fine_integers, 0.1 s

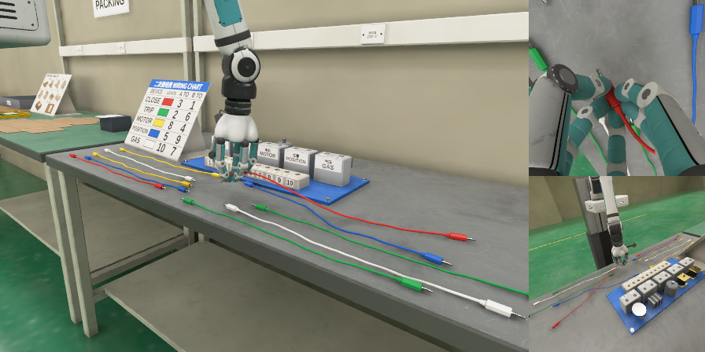R 512 -145 63, -2 8 -100, 23 -97 -8, 13, tips 0 -24 145, 10 -4 147, 6 7 145, -6 8 145, -11 -4 147. Camera -80 -672 302, 77 57 -29, 59 -80 2
51243,-14527,6329,-30382,-3510,142,1295,0,-2354,14468,993,-448,14699,639,734,14473,-598,821,14470,-1142,-436,14652

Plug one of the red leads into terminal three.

50342,-14340,8634,-30537,-3509,575,1462,0,-375,13343,-2463,790,11715,-1224,-1663,11965,1250,-1734,11938,2244,764,11793
